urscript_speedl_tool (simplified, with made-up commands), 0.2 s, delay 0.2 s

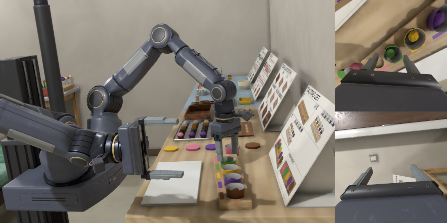R -8 260 762, 96 0 -28, 0 100 0, 110. L 168 452 1218, 1 100 0, -73 0 -68, 72. Base. Camera 520, -2 22 97, 100 9 0

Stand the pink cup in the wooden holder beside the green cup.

right: speedl(in_tool([-0.002, 0.000, 0.001, 0.00, 0.00, 0.00]), a=5)
right: rq_move(1)
left: speedl(in_tool([-0.133, -0.201, 0.000, 0.00, 0.00, 0.00]), a=5)
left: rq_move(88)
set_base([0.000, 0.000, 0.00])
